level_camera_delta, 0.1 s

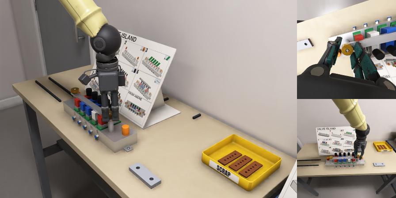R -119 458 820, 0 100 1, -14 -1 99, 35. Camera 570, 0 45 89, 100 0 0

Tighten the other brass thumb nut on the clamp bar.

R499499501499500500506
